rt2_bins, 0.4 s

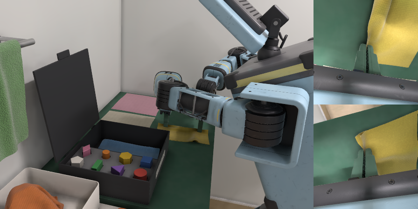R 370 -175 20, 1 0 -100, -31 95 0, 2. L 524 -124 20, 0 0 -100, -31 95 0, 2. Base. Camera -6 925 629, 45 -80 -40, -86 -51 6

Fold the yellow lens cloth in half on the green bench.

0 129 125 129 128 128 128 213 128 125 128 129 128 128 214 128 128 128
